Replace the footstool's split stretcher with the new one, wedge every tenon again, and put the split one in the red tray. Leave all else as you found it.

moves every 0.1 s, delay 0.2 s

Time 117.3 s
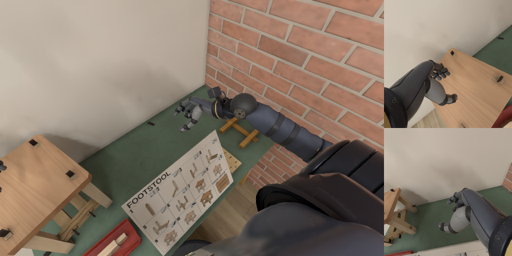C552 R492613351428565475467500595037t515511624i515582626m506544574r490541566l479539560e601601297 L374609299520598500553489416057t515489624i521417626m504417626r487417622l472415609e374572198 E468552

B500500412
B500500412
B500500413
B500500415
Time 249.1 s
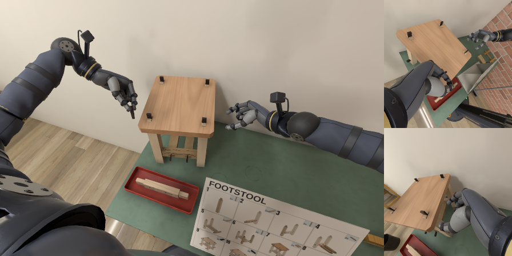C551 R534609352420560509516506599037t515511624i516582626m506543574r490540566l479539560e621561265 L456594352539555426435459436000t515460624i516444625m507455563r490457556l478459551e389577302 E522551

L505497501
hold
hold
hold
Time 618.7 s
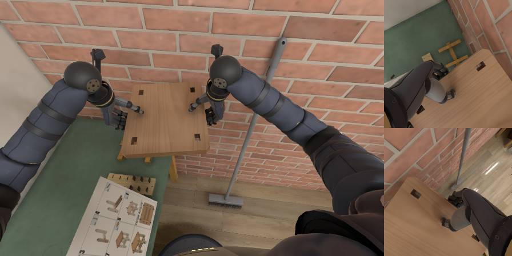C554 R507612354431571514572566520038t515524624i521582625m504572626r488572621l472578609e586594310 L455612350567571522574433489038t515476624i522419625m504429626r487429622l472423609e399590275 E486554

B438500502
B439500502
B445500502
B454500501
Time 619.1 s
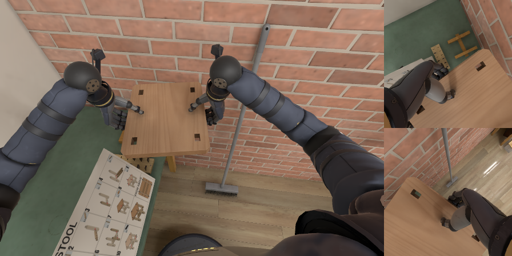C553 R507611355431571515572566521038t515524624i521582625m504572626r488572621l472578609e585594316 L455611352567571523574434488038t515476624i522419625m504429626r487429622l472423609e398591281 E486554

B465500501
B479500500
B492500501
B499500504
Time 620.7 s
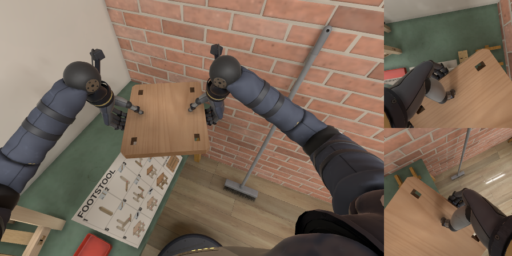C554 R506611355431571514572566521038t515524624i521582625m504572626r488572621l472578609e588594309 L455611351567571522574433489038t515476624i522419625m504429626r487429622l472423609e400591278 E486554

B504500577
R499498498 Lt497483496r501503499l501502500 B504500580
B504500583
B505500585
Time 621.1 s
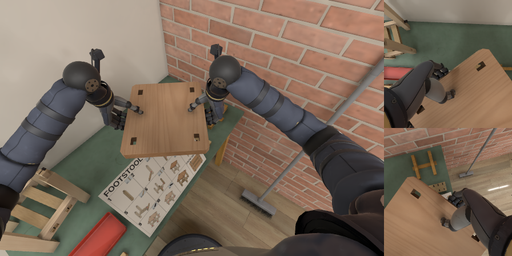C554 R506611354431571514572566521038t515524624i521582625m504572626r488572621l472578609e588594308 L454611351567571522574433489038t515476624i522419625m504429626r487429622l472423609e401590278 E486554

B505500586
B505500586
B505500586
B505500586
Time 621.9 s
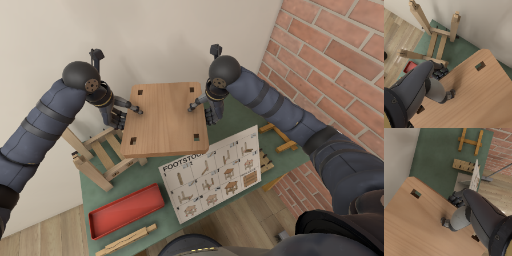C554 R506611354431571514572566521038t515524624i521582625m504572626r488572621l472578609e589594308 L454611351567571522574433489038t515476624i522419625m504429626r488429622l472423609e401590279 E486554

B505500575
B504500572
B504500568
B504500562
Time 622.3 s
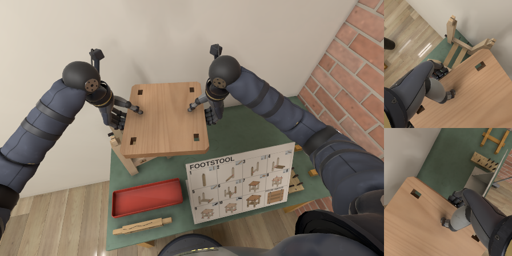C554 R506611354431571514572566521038t515524624i521582625m504572626r488572621l472578609e588594309 L454611351567571522574433489038t515476624i522419625m504429626r488429622l472423609e401590278 E486554

R501497498 L502498498 B503500557
B503500551
Rt501517496i500490499m500489495l501498500 B503500546
B502500540
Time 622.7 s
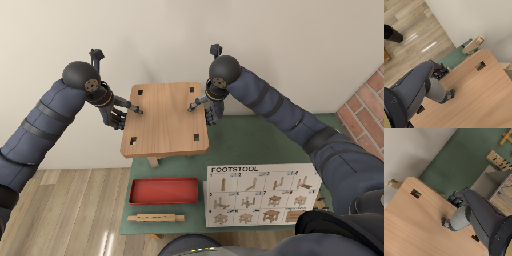C554 R506611354431571514572566521038t515524624i521582625m504572626r488572621l472578609e588594309 L455611351567571522574433489038t515476624i522419625m504429626r488429622l472423609e400590278 E486554

R501498499 L502499499 B502500533
R501498498 B502500526
B501500519
B500500513
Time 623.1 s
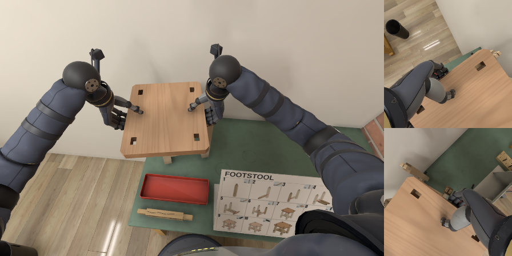C554 R507611355431571514572566521038t515524624i521582625m504572625r488572621l472578609e586594311 L455611351567570522574433488038t515476624i522419625m504429626r488429622l472423609e399591276 E486554

R502498499500501498500 L503498498
hold
hold
hold
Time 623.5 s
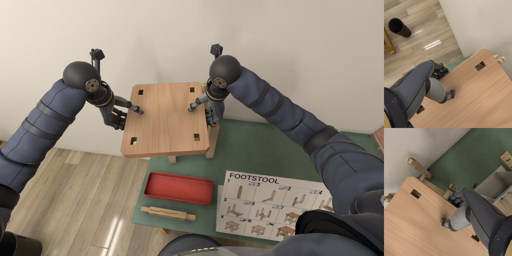C554 R507611355431571514572566521038t515524624i521582625m504572625r488572621l472578609e586594311 L455611351567570522574433488038t515476624i522419625m504429626r488429622l472423609e399591276 E486554

L501499499t498484497i499511499m500510496
hold
hold
R508502514500499500500 L507502512500499500500
R515507530500498500500 L514505526500498500500
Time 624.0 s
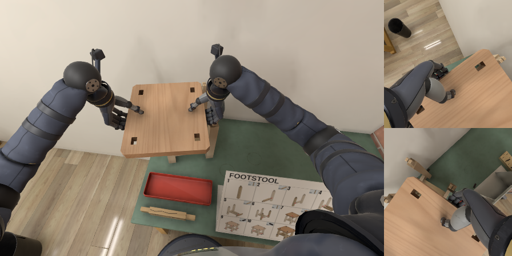C554 R507611355431571514572566520038t515524624i521582625m504572625r488572621l472578609e586594311 L455611351567570522574433488038t515476624i521419625m503429626r488429622l472423609e399591276 E486554

R519509539500498499500 L519507534500498502500
R519510539500498499500 L520507535500497503500
R518509537500498499500 L519507533500497503500
R517508535501498498500 L517506531
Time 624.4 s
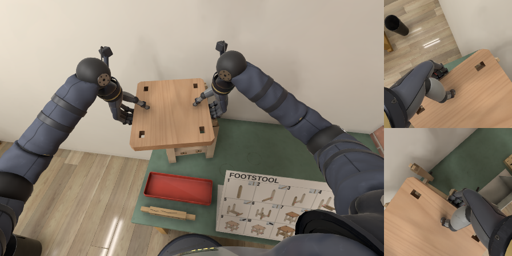C554 R511614365429570512571567522037t515524624i521581625m504571625r488572621l473577609e589592311 L459614361568569524573432490037t515476624i521419625m503429625r488429621l472424609e406590282 E486554

R516507535501498498500 L517505531501498502500
R515508534501498498500 L517507530500497502500
R513511527501498498500 L514509524
R509512518 L510511516500498502500
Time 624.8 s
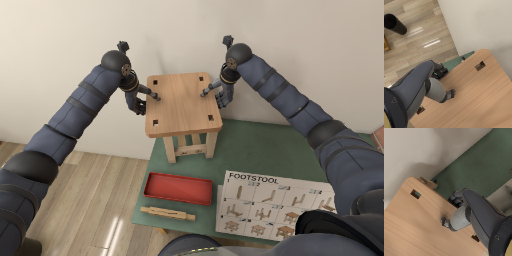C554 R519618381428569509569568525037t515524624i521581625m504571625r488572621l473577609e588590313 L467618375567570526573432493037t515476624i521419625m503429625r488429621l472424609e418587291 E486554

R504512507 L505511507
R500509499 L501508501501500502500
R498505496 L499503497
hold
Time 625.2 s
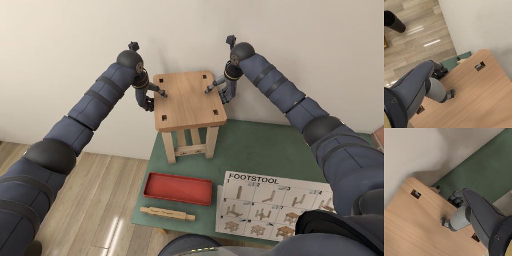C554 R523624390428569508568568526037t515524624i521581625m504571625r488571621l473577609e585589314 L471623382566570527574433495037t515476624i521419625m503429625r488429621l473424609e426585294 E486554

hold
L501498499
Rm501489496l499498500 L501498499
R499499498500500497500 L500500499500500501500
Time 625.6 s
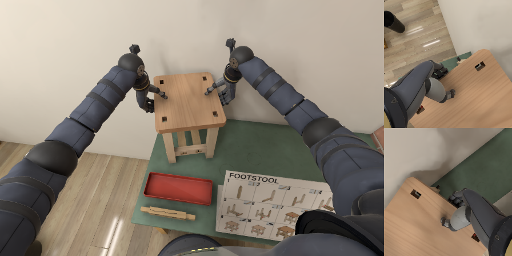C554 R523626390428569508568568526037t515524624i521581625m504571625r488572621l473577609e586590314 L471625383566570527574433495037t515476624i521419625m503429625r488429621l473424609e426585294 E486554

R499501498500500496500 L500503499500500500500
R498502498 L500504499t499484496i501510499m501510495l499502500
R499501498 L500502499
R499501498 L501500499
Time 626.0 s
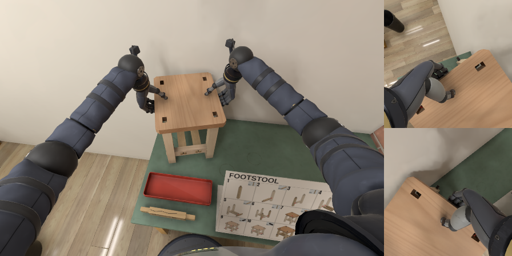C554 R523627390429570508569568526037t515524624i521581625m504571625r488571621l472577609e585590314 L471626383566570528573432495037t515476624i521419625m503429625r488429621l473424609e426586294 E486554

R499501498i500491500l501497500 L501501499
R499501498
hold
hold
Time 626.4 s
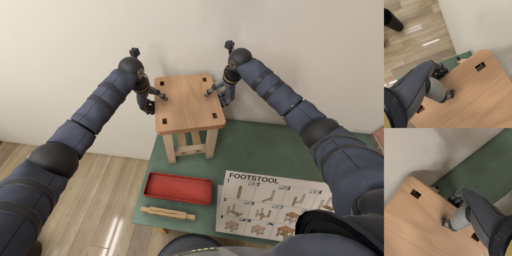C554 R523628390429570508569567526037t515524624i521581625m504571625r488572621l472577609e585590314 L471628383567569528573432495037t514476624i522420625m503429625r488429621l472424609e427587294 E486554

R499498498497501497500 L500498499497500502500
R499498498495500497500e494493508 L500498498495500502500t500484496m501510496l501503500
R499498499496500497500 L500498499496500502500
R499498499 L501498499
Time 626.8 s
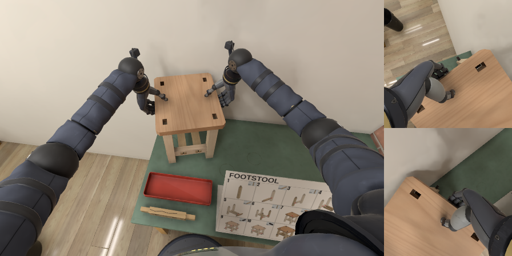C554 R523628390429570507569568525037t515524624i521581625m504571625r488572621l472577609e585590314 L471628383567569527573431495037t514476624i522420625m503429625r488429621l471423609e427586294 E486554

L501497498499501502500
hold
hold
Rt499516496
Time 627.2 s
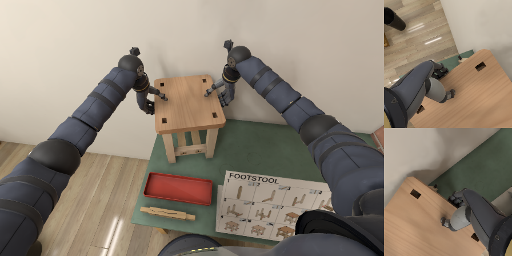C554 R522628390429571504570568523037t515524624i521581626m504571625r488572621l472577609e584589315 L471628383567570524572431498037t515476624i522420625m504429625r488429621l472424609e428585295 E486554

hold
R499498498501500498500 L501498498501500502500
R499498498502500498500
R499498498503500498500 L501498498502500503500
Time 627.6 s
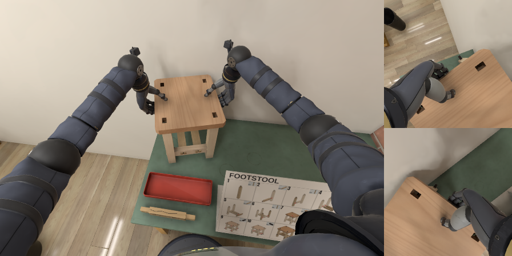C554 R522628390429571504570568523037t515524624i521581626m504571625r488572621l472577609e584589315 L471628383567570524572431497037t515476624i522420625m504429625r488429621l472424609e428585295 E486554

R499499498503500498500 L501498499502500503500e498498500
R499499498503500498500 L501498499502500502500e498498500
L501498499502500502500e499499500
hold
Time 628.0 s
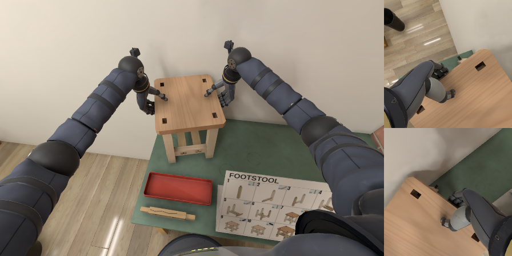C554 R522628390429570507569568525037t515524624i521581626m504571625r488572621l472577609e585590314 L471628383567570526573431496037t515476624i522420625m504429625r488429621l472424609e427586294 E486554

hold
R499498498
hold
R499499498 Lt500484496r500502500l501503500
R499502498 L501501499
R499505498 L501505499
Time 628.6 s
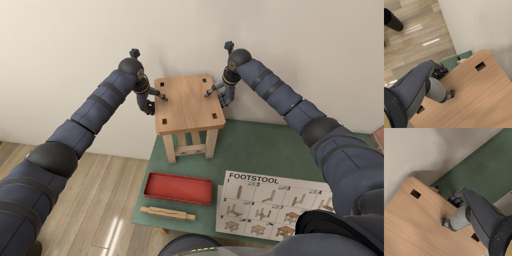C554 R523629390429570507569568525037t515524624i521581626m504571625r488572621l472577609e585590314 L471629383567569527573431495037t515476624i522420625m504429625r488429621l472424609e426586294 E486554

R499508498 L501507499
R499508499l502498500 L501507499
R499507498 L501506499
R499506498 L501505499
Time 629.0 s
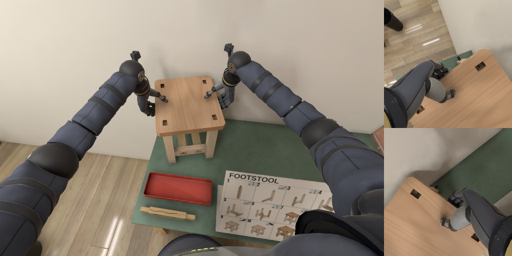C554 R523631390429570507569568525037t515524624i521581626m504571625r488572621l472577609e585591314 L471631383567569527573432495037t515476624i522420625m504429625r488429622l472424609e427587294 E486554

R499505498 L501504499
R499504498 L501503499
L501502499
hold
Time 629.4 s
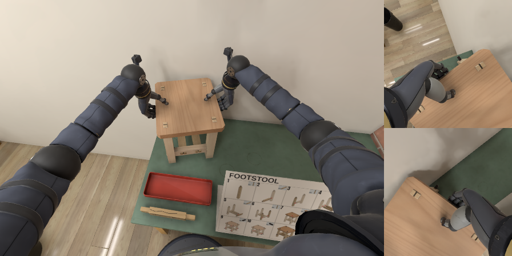C554 R523634390429570507569568526037t515524624i521581626m504571625r488571621l473577609e585592313 L471634383567569527573432495037t515476624i522420625m504429625r488429622l472424609e427588293 E486554

hold
R498504499t499508499i500496500m500494498r500499500l500499500 L502503500t500492498i500505499m500505498r500501500l501501500
Rt500501500i500501500m500501500r500501500l500501500 Lt500499500i500499500m500499500r500499500l500499500
Rt500499500i500502500m500502500r500502500l500502500 Lt500501500i500498500m500498500r500498500l500498500
Rt500497500i500503500m500503500r500503500l500503500 Lt500503500i500497500m500497500r500497500l500497500
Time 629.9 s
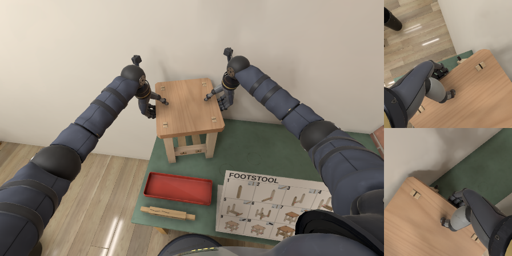C554 R523634391429570508569568526038t515524624i521581626m504571625r488571621l473577609e585592314 L471634383567569527573431494037t515477624i522420625m504429625r488430622l472424609e428588294 E486554

Rt500496500i500503500m500504500r500504500l500504500 Lt500504500i500497500m500496500r500496500l500497500
Rt499489500i500507500m500510500r500510500l500508500 Lt500511500i500493500m500491500r500489500l500492500
Rt499488500i500505500r500509500l500506500 Lt499512500m500491500r500489500l500495500
Rt499489500i500501500r500507500 Lt499512500i499498500l500495500
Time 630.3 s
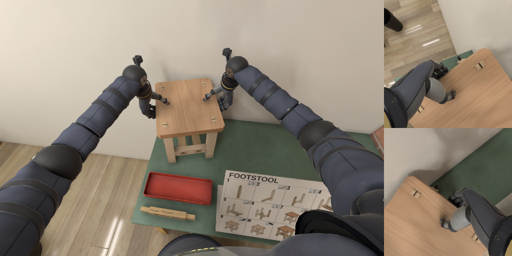C554 R522635390430571508570567526044t516520624i521584626m504574625r488574621l473580609e584592314 L471635383566570527573432495044t516480624i522417625m504426625r488427622l473421609e428588294 E486554

Rt500496500i500496500 Lt500504500i499503500
Rt500501500i500494500 Lt500499500i499506500
Li500504500
hold
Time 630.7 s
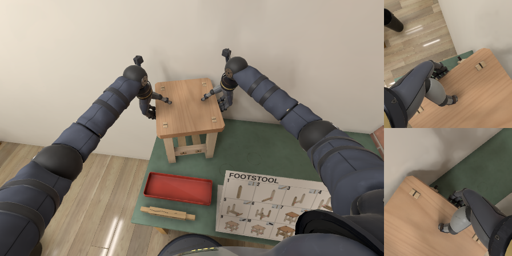C554 R522635390430571508571566526062t515508624i521587626m504583625r488583621l473586609e584592314 L471635383566570527574433495063t515492624i521412625m504417625r488416622l472415609e428588294 E486554

hold
hold
R504498500502500500500 L495498499502500502500
R508496500504500500500 L491496497504500503500
R509493500 L491493497503500503500
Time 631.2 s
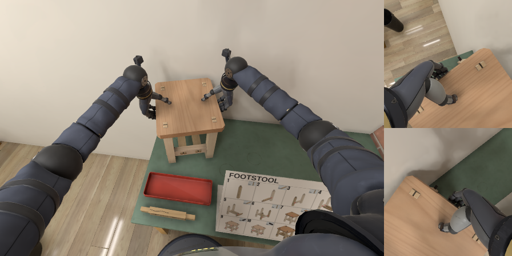C554 R522635390430571508571566526058t515510624i521583626m504583625r488583621l473586609e584592314 L471635383566570527574433495058t515490624i521416625m504417625r488416622l472414610e428588294 E486554

R507490500502500501500 L493489498
R506486500 L496483499
R505483501501500500500 L495479499
R507478501 L484482498
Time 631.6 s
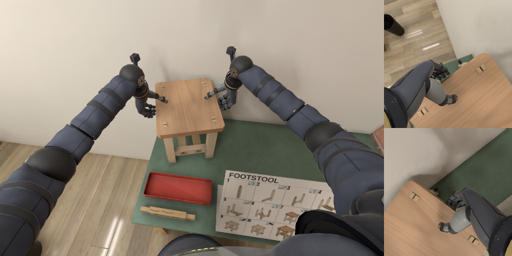C554 R526632390430571511570565528058t515510624i521583626m504583625r488583621l473586609e587592312 L468631382563572530576436492058t515490624i521416625m504417625r488416622l472414610e425588293 E486554

R512474501 L471489496e477495494
R519472502 L462494494
R521474503 L460495494
R515484502 L460495494
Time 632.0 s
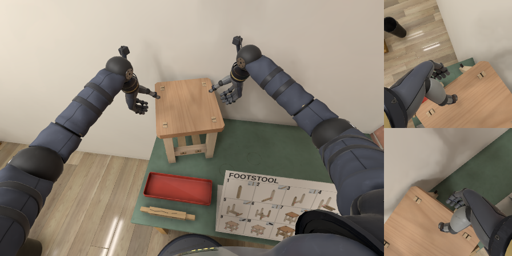C554 R530622391430571511570565529058t515510624i521583626m504583625r488583621l473586609e590589313 L459625381563572530576436493058t515490624i521416625m504417625r488416622l472414610e419586292 E486554

R506495501 L464496495
L477498497
hold
hold
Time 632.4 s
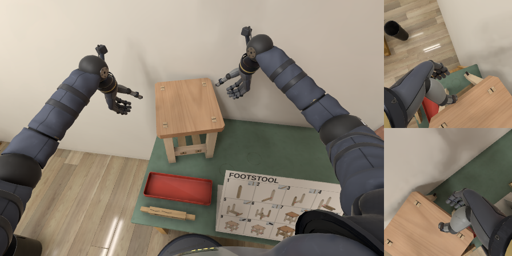C554 R535617392430571511570565529058t515510624i521583626m504583625r488583621l473586609e594585313 L443623379563572530576436493058t515490624i521416625m504417625r488416622l472414610e409586287 E486554

hold
hold
Rt500498500i500504500m500495498r500499500
Rt500491501i498511501m500481489r500485495l501493500
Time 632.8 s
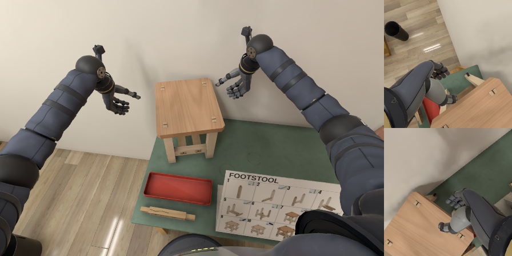C554 R535617392430571511570565529058t515510624i521583626m504583625r488583621l473586609e594585313 L443623379563572529576436492058t515490624i521416625m504417625r488416622l472414610e408586286 E486554

Rt500483500i496518499m501464468r501463478l504471494
Rt500481499i495517498m502467460r502461459l506456475
Rt500486498i496511497m502481462r502474452l505462456
Rr502491467l502483460
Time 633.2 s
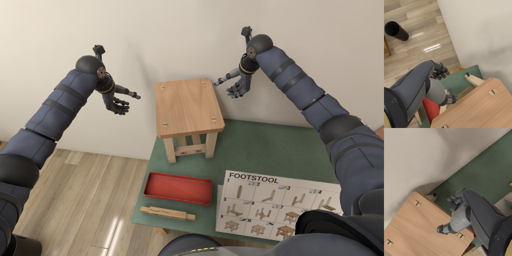C554 R535617392430571511570565529063t515498625i518597626m505554605r487556609l475566607e594585313 L443623379563572529576436492058t515490624i521416625m504417625r488416622l472414610e408586286 E486554

Rl501498475
Ri500503499m500500497r500500496l501500493
R502501499t500503501i500497500l501500496
R515505498499498500500t500511501i500489500e511496495
